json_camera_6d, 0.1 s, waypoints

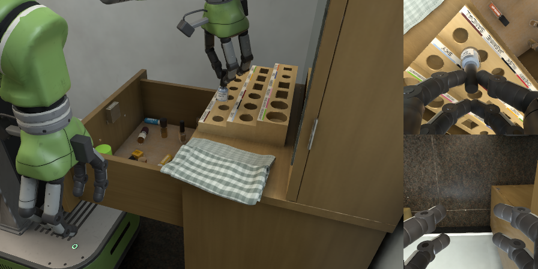R -187 107 467, -1 82 57, 30 -54 78, 50, tips 18 -33 147, 18 33 147, -18 33 147, -18 -33 147. L 60 -128 651, 17 74 65, -47 -52 72, 8, tips 18 12 146, 18 -12 145, -18 -4 146, -18 6 146. Base. Camera 564, 1 -82 -57
{"right": {"position": [-0.187, 0.107, 0.467], "rotation": [-0.952, -0.184, 0.243, 0.305, -0.543, 0.782], "gripper": 0.050, "thumb": [0.018, -0.033, 0.147], "index": [0.018, 0.033, 0.147], "middle": [-0.018, 0.033, 0.147], "ring": [-0.018, -0.033, 0.147]}, "left": {"position": [0.060, -0.128, 0.651], "rotation": [-0.866, 0.430, -0.255, -0.468, -0.519, 0.715], "gripper": 0.008, "thumb": [0.018, 0.012, 0.146], "index": [0.018, -0.012, 0.145], "middle": [-0.018, -0.004, 0.146], "ring": [-0.018, 0.006, 0.146]}, "base": [0.000, 0.000, 0.000]}

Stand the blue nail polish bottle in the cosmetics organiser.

{"right": {"position": [-0.187, 0.107, 0.467], "rotation": [-0.953, -0.182, 0.244, 0.304, -0.545, 0.781], "gripper": 0.050, "thumb": [0.018, -0.034, 0.146], "index": [0.018, 0.033, 0.147], "middle": [-0.018, 0.033, 0.147], "ring": [-0.018, -0.033, 0.147]}, "left": {"position": [0.081, -0.117, 0.635], "rotation": [-0.877, 0.394, -0.275, -0.457, -0.509, 0.729], "gripper": 0.000, "thumb": [0.018, -0.006, 0.137], "index": [0.018, 0.012, 0.132], "middle": [-0.018, 0.023, 0.130], "ring": [-0.018, -0.021, 0.130]}, "base": [0.000, 0.000, 0.000]}
